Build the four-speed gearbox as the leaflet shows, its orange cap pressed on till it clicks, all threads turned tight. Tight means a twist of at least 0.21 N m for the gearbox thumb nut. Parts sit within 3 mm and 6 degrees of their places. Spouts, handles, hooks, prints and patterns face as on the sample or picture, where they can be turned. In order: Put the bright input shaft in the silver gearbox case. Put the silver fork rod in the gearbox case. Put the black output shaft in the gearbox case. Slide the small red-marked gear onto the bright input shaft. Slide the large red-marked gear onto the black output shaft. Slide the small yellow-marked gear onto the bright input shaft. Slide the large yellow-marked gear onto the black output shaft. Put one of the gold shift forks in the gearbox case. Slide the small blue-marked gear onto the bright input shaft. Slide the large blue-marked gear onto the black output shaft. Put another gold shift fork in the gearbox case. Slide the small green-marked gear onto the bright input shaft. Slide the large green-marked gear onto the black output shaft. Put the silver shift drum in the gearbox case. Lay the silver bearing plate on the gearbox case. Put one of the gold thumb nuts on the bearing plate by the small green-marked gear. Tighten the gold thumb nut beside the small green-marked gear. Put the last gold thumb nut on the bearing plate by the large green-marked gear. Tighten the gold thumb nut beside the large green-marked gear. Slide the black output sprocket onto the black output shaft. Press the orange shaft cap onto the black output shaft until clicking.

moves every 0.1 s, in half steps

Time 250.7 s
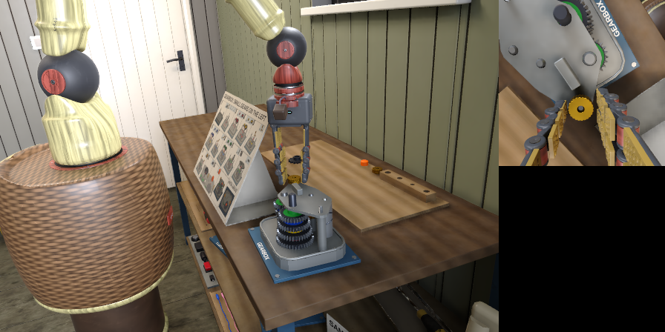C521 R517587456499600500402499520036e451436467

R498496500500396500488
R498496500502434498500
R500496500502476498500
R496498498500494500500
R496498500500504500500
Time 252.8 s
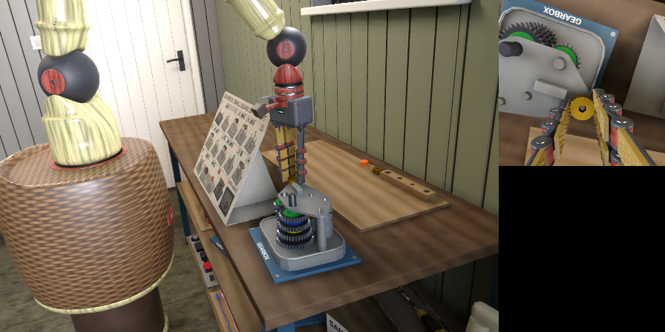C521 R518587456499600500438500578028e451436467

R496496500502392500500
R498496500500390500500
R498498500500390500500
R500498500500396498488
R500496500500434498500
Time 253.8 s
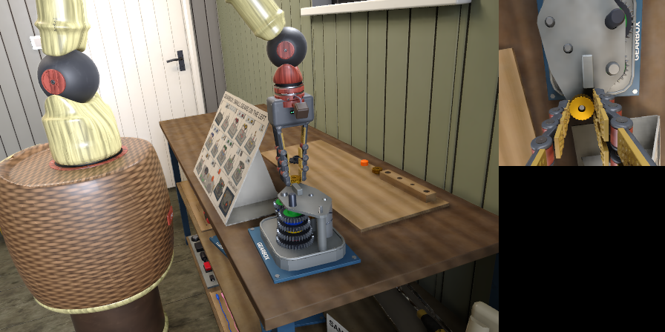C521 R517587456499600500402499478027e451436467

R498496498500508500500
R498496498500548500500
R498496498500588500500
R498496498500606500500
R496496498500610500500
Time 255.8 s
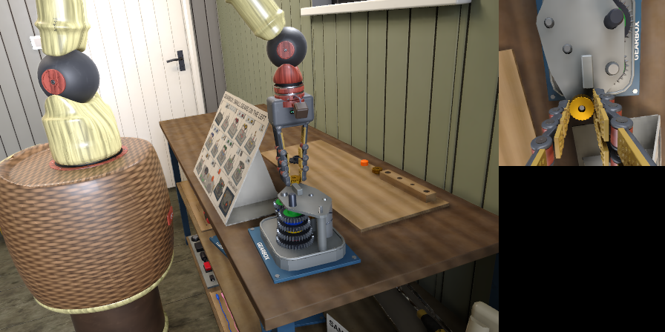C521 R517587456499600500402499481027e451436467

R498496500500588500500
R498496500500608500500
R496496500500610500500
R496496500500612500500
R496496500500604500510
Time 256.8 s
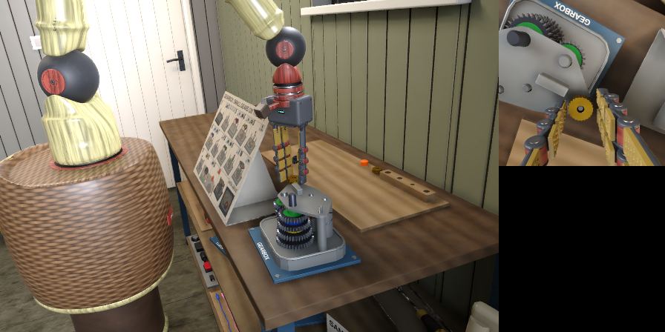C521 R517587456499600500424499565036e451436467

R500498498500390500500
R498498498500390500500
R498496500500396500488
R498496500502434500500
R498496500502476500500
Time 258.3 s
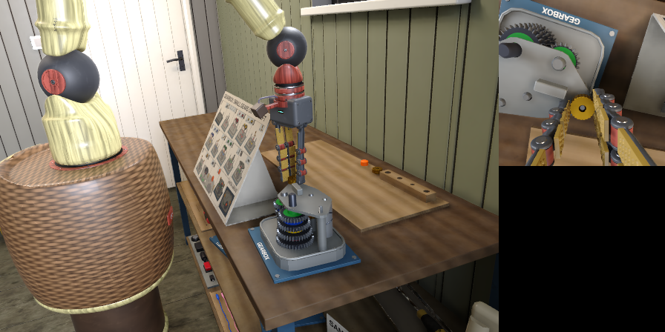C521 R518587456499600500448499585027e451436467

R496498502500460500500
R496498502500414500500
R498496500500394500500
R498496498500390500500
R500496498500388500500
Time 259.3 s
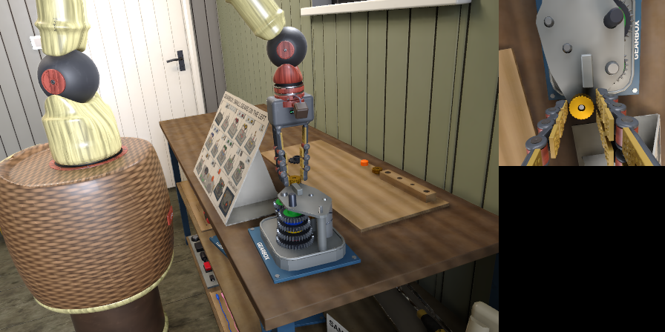C521 R517587457499600501402499479032e451436467

R498498498498546500500
R498498498500588500500
R496498500500608500500
R496498500500610500495
R496498500500610500500
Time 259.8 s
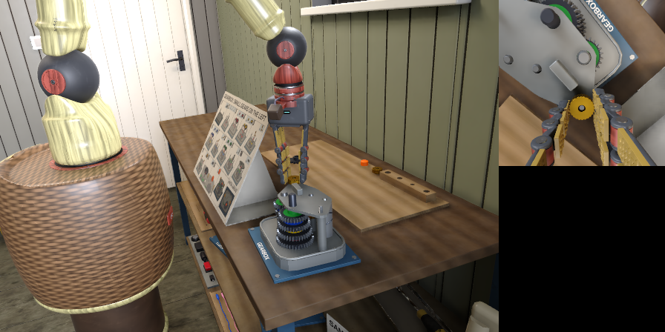C521 R518587456499600501414499551027e451436467

R496498500500604500510
R496498500500566502509
R496498500500518502500
R496498500500458500500
R496498500500412500500
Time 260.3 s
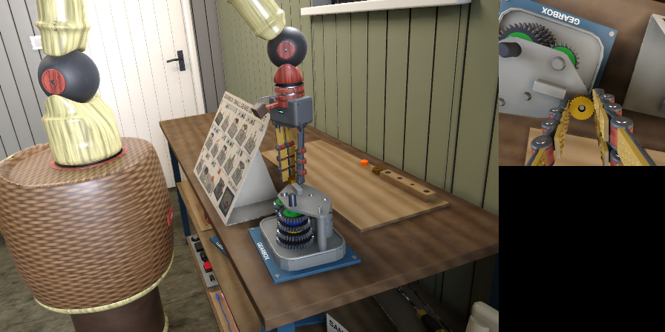C521 R518587456499600500438499579027e451436467

R496498500500392500500
R496496500500388500500
R496496500500388500500
R500496500500396500489
R500498500502434500500
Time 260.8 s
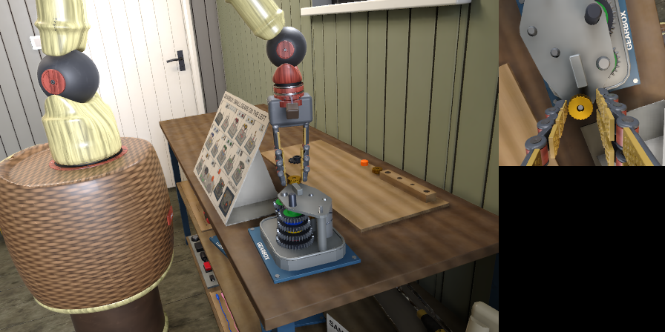C521 R517587456499600500400499490033e452436467

R500498498502476498500
R496498498500496498500
R498498498498504500500
R498498498500534500495
R498498498500566500500
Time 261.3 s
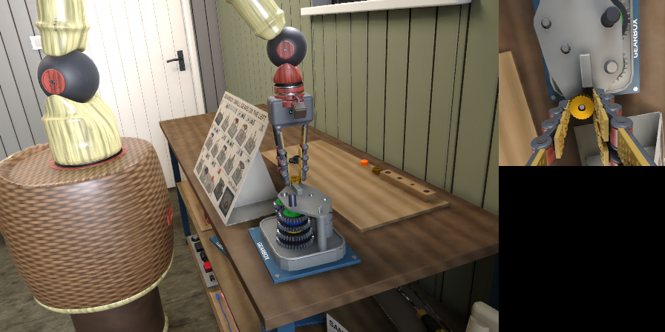C521 R517587457499600500401499489027e451436467

R498498498500582500500
R496498498500584500500
R496498498500584500500
R496498498500584502500
R496498498500584502500
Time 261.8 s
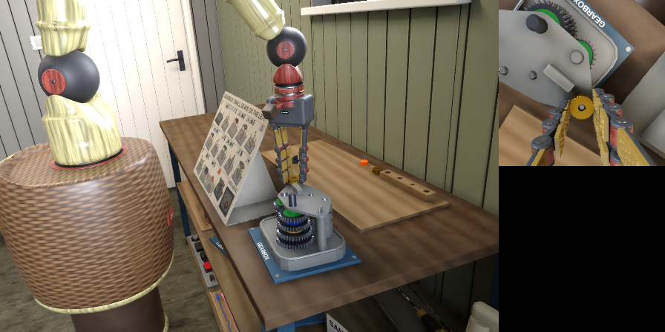C521 R518587457499600500421499562027e451436467

R496498498500578502500
R494496498500550500500
hold
hold
hold
R498496500500500500500
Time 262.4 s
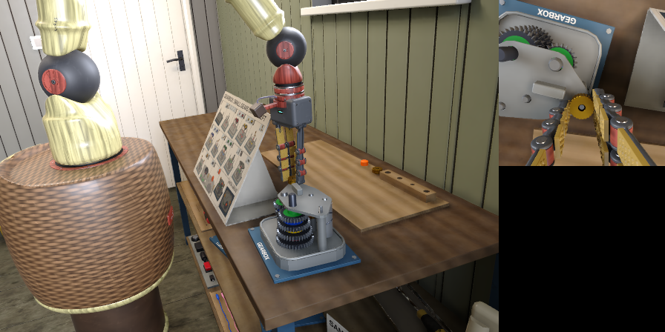C521 R518587456500600501450499587027e451436467

hold
hold
hold
R498498500500500500500
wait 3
R496498500500498500510
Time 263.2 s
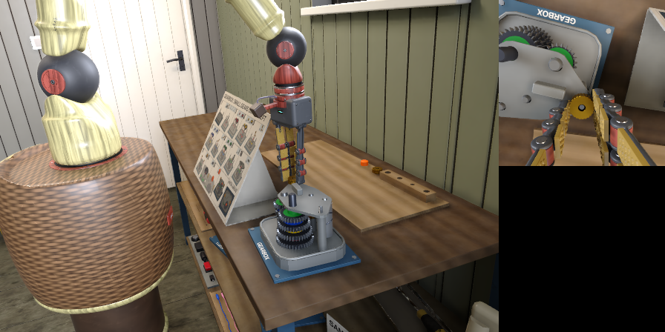C521 R518587456500600501450499587027e451436467

R494498500500490502509
R494498500500452502500
R494498500500412500500
R498496498500394498500
R500496498500390500500
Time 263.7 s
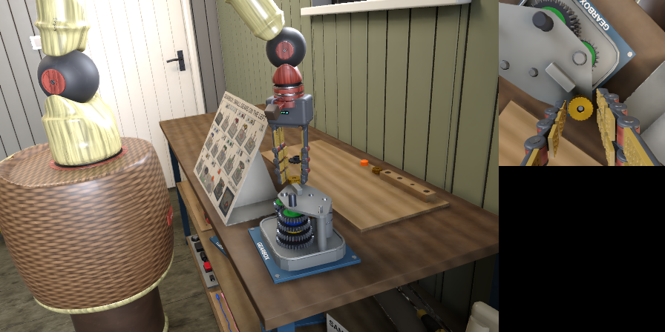C521 R517587456499600500408499539036e451436467

R500496500500388500500
R500496500502396500488
R498496500502434498500
R498496498500476498500
hold
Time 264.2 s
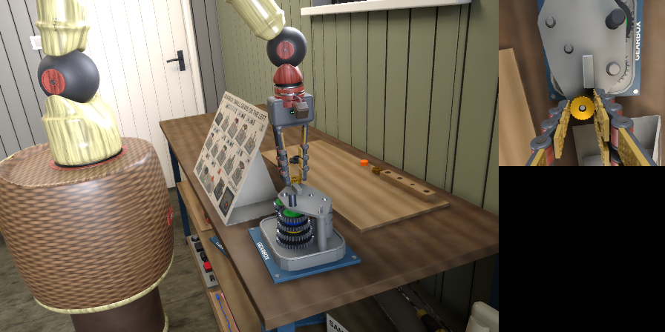C521 R518587456499600501402499479028e451436467

hold
R496496500500546500495
R496498500500592502500
R496498500500610502500
R496498500500612502500
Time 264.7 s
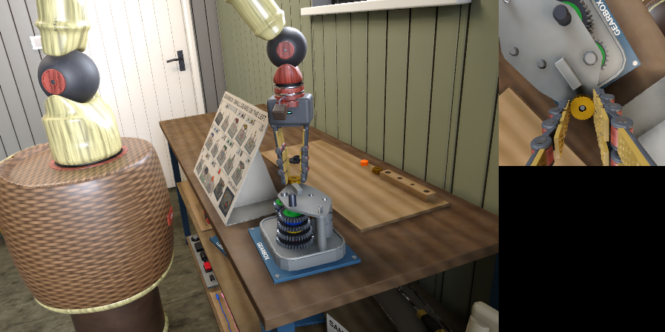C521 R518587456499600500409499541027e451436467

R496498500500614502500
R496496500500606502510
R496496500500566502508
R496496502500518500500
R496496502500460500500
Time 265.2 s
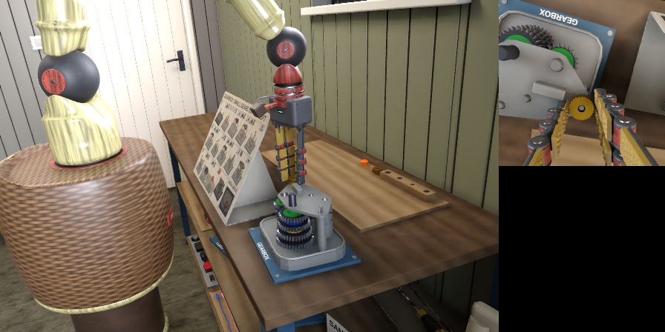C521 R517587456499600500444500583035e451436467

R496498500502414500500
R498498498502394500500
R500498498500390500500
R500496500500388500500
R498496500500396500488
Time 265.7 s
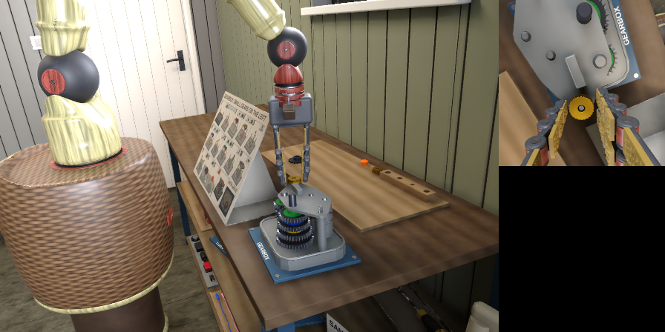C521 R517587456499600500400499499035e452436467

R498496500500434498500
R498498500500476498500
R498498500500496500500
R498498500500504500500
R498498500500534500495
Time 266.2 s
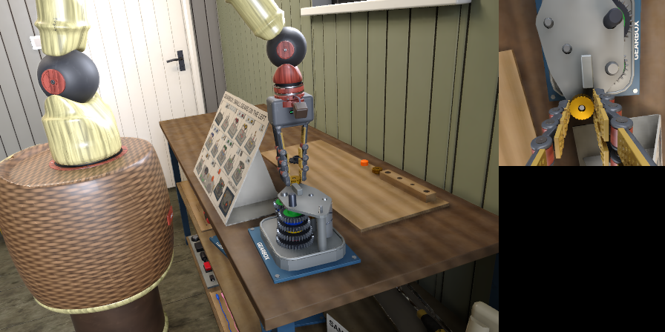C521 R517587456499600500401499483027e451436467

R498498500500566500500
R498498500500582500500
R498498500500584500500
R496498500500584500500
R498496500500500500500
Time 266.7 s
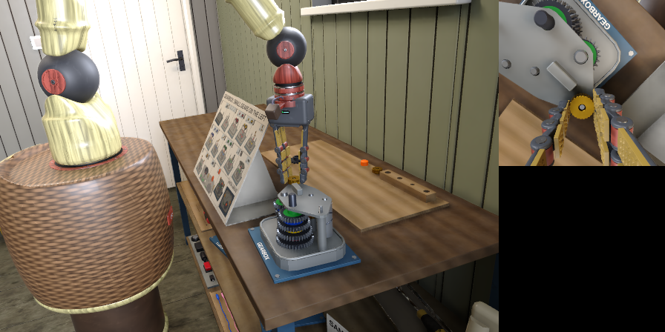C521 R518587456500600500413500549027e451436467

hold
hold
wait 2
R498496498500498500510
R498496498500498500509
hold
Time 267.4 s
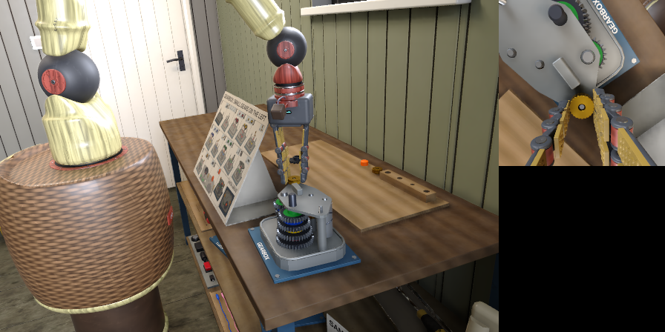C521 R518587457499600500406499535030e451436467

R496498496
R496498494500494500500
R496498496500472500500
R498498498500448500500
R498498500500436500500
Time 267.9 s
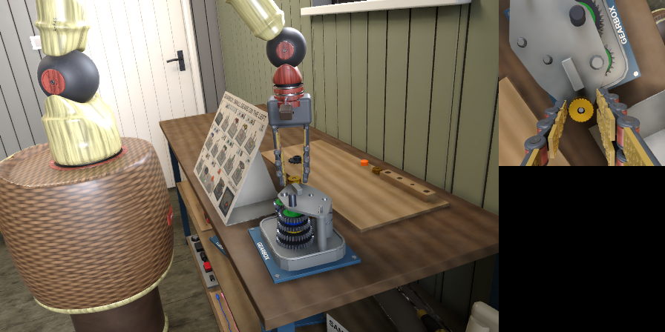C521 R517587456499600500400499509036e451436467

R498496500500438500482
R498496500500460500500
R498496500500484500500
hold
R494498500500500500500
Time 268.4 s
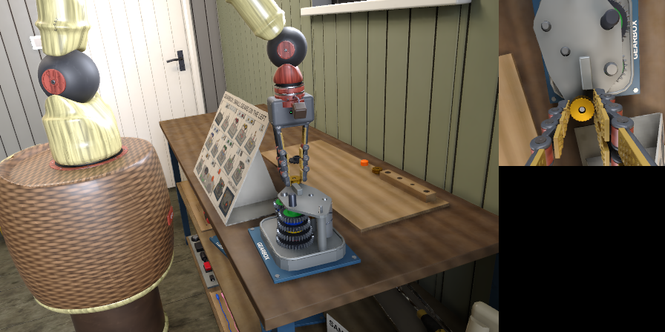C521 R518587456499600500401499484028e451436467

R494498500500498500500
hold
hold
R496498498500512500500
R496498498500522500500
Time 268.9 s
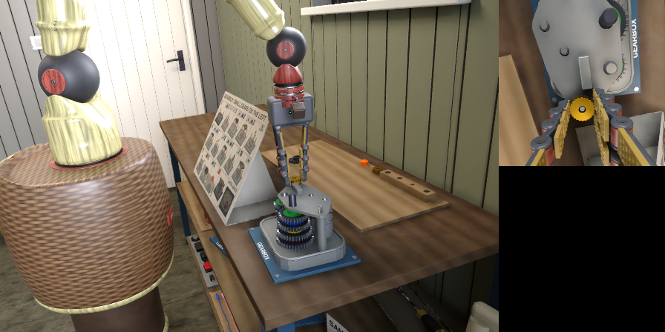C521 R518587456500600500401500488027e451436467

R496498498500526500500
R496498498500528502500
R494498496500530502500
R494498498500528500500
R494498498500522500500
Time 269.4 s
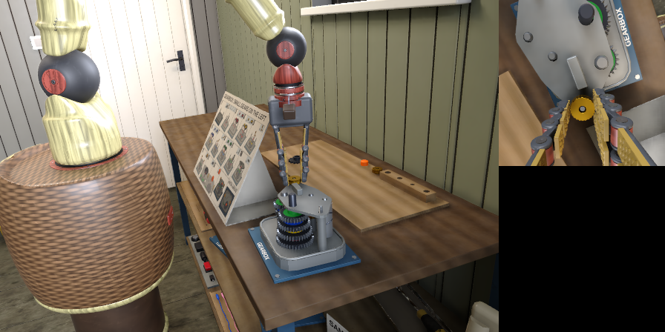C521 R518587456500600500400500510027e451436467

R494498498500516500500
R494498498500512502500
R494498498500512502500
R494498498500512500500
R496498498500512500500
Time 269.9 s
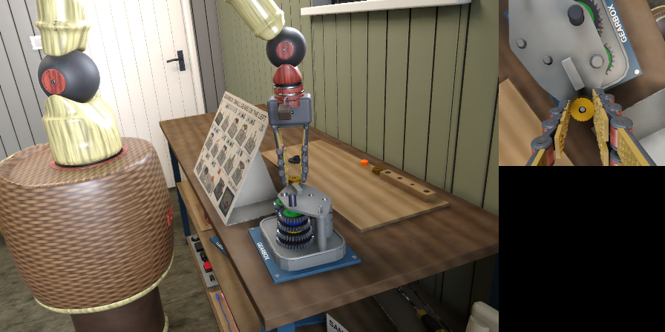C521 R518587456500600500402500519027e451436467

R496498500500518502500
R496498500500524502500
R496496500500528500500
R496496500500528500500
R496496500500528500500
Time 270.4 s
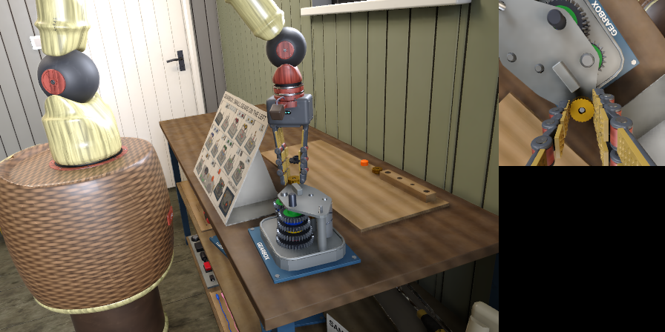C521 R517587456499600500408499538027e451436467

R498498500500528500500
R498498500502522500500
R498496500500496500500
hold
hold
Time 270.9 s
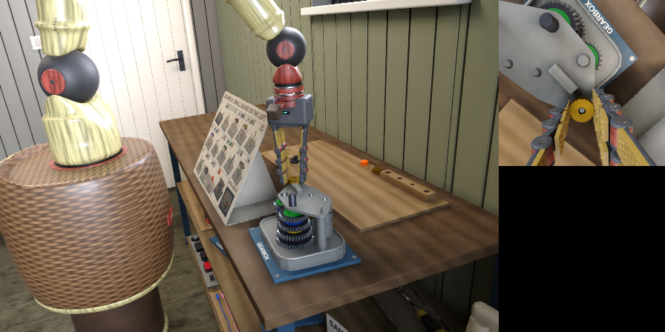C521 R517587456499600499410499544027e451436467

hold
hold
R498496500500504500500
R498496500500508500500
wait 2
R498496500500504500510
hold
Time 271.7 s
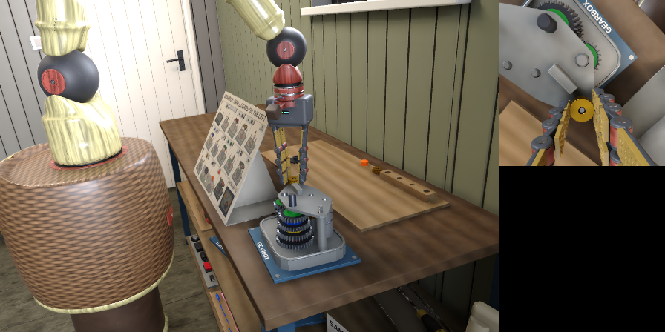C521 R517587456499600499411499546027e451436467

hold
hold
R498498500
hold
R498494500
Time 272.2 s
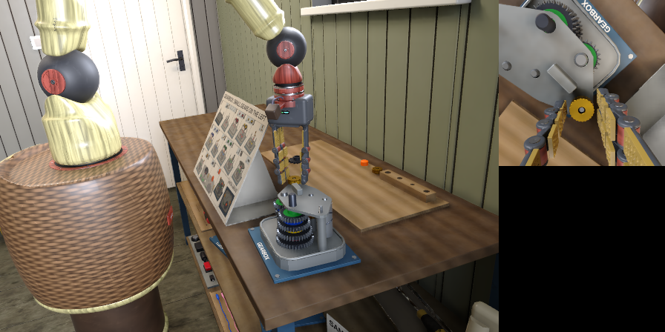C521 R517587456499600499412499547037e452436467

R498476498
R500456502500498498500
R515438515500494498500
R532438534500490500500
R555468553500490500500
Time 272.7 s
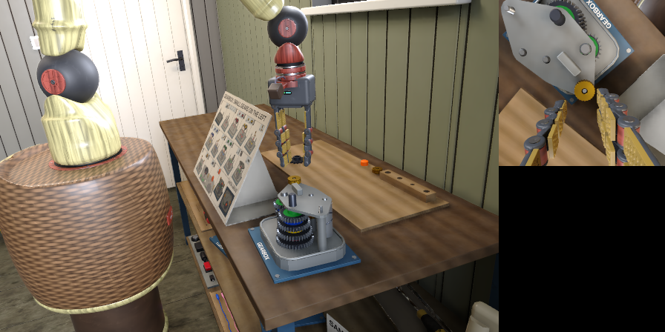C521 R521575459500600499410500544037e447432469

R569504567502490502500
R576524574502490502500
R576526574502490498509
R572526575502492498500
R572524575502492498500
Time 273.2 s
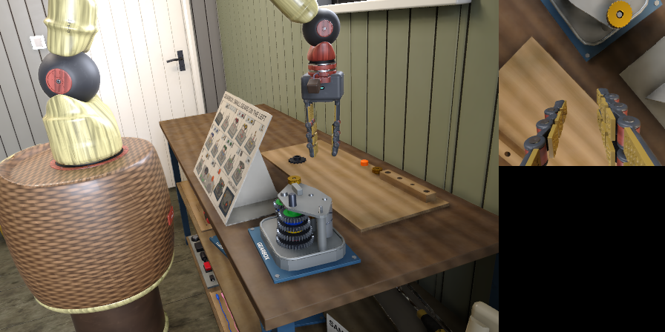C521 R541581479499600500407499536037e462441477

R574524574500490498500
R576526572502490498500
R576526572502492498500
R576526570502492496500
R574526572502490496500
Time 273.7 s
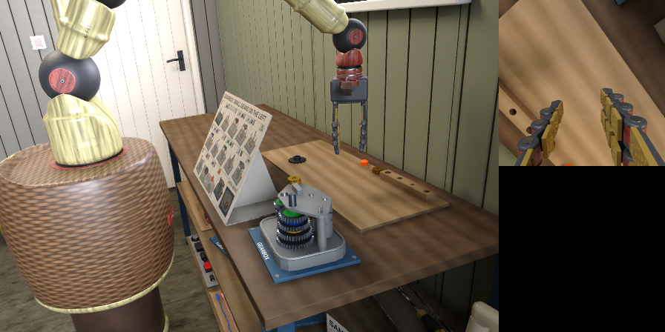C521 R562588499499600499404499528046e478456487

R574524572502490498500
R574524572502492498500
R572528571502492498500
R565538563502492498500
R555548551502492496500
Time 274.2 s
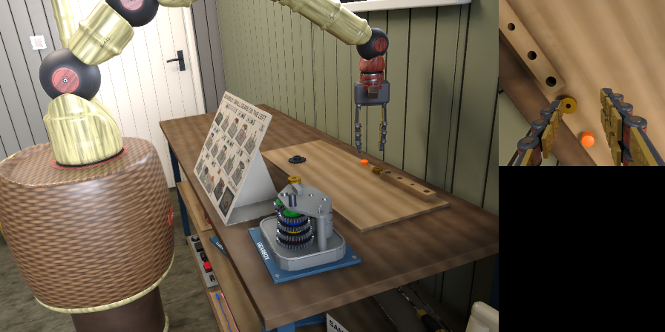C521 R582597518499600499402499520046e491476498

R531550528
R511540511
R500522500
hold
hold
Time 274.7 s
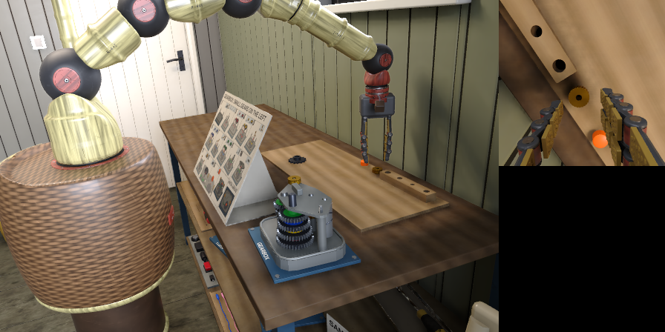C521 R586606523500600500402500518046e495486500

R498496496500500500500
hold
hold
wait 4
R496496498
hold
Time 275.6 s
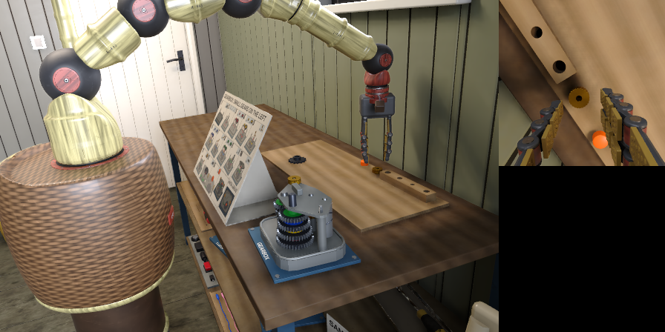C521 R586606522500600500402500518046e495486500

hold
hold
R500508496
R504522494
R504530494
R502528496
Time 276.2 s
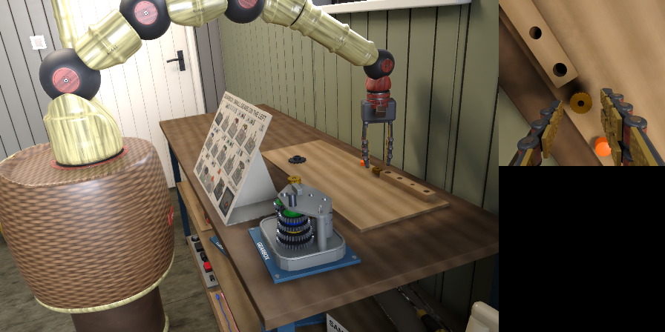C521 R587610522500600500402500518046e496490500

R498524498
R494520498
R496508498
R498500498
hold
R498496498500500500472
